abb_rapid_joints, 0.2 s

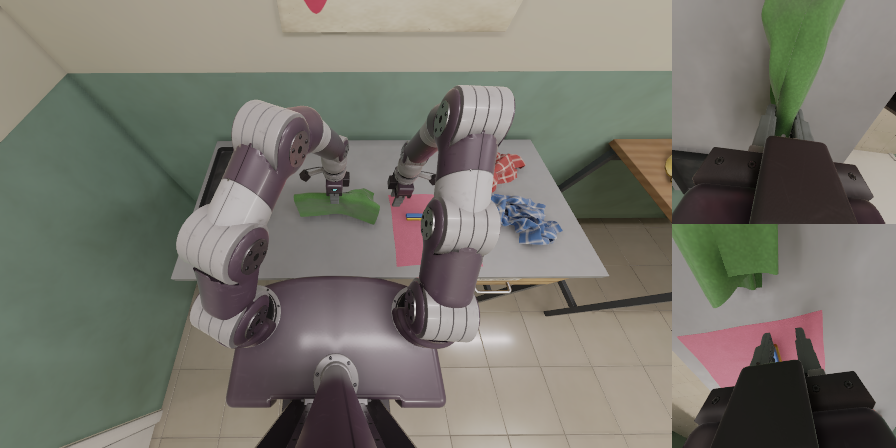R joints 4 45 -2 109 0 27 -93, 467 -217 884, 1 0 -100, 100 -1 1, 33. L joints -25 29 25 86 0 40 -65, 450 4 920, 1 0 -100, -100 1 -1, 25. Torso joints 703. Base. Head 0 62. Camera 8 -1 1560, 47 0 -88, 0 -100 0
T_ROB_R: MoveAbsJ [3.9,45.2,-2.3,109.2,-0.2,27.1,-93.2], vmax, fine, tool0;
T_ROB_R: g_MoveTo 32.7;
T_ROB_L: MoveAbsJ [-25.4,29.3,25.1,85.6,0.1,39.6,-65.4], vmax, fine, tool0;
T_ROB_L: g_MoveTo 24.7;
Set_torso [703.4];
Set_base [0.0,0.0,0.0];
Set_head [0.1,62.1];

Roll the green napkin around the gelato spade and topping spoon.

T_ROB_L: MoveAbsJ [-25.0,28.6,23.2,84.3,0.0,43.4,-65.6], vmax, fine, tool0;
T_ROB_L: g_MoveTo 19.7;
Set_base [0.1,0.1,0.0];
